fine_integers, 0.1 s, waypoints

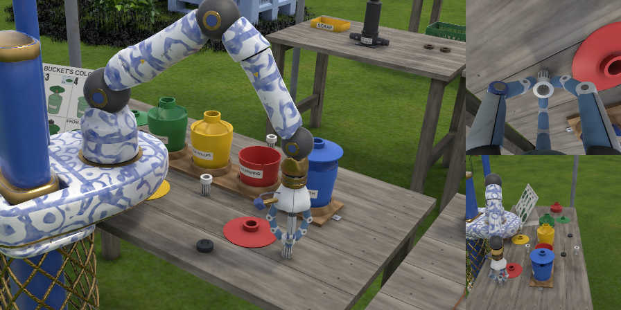R 307 -404 59, -1 -1 -100, 67 74 -1, 28, tips 0 -22 146, 19 11 146, -20 11 146. Base. Camera -604 -1228 875, 59 67 -44, 77 -64 4
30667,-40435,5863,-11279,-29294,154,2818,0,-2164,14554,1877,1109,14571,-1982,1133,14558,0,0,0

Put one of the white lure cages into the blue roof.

30987,-40050,7356,-11137,-29327,135,1210,0,-106,13581,-668,-360,13009,562,-304,13066,32,-32,-1
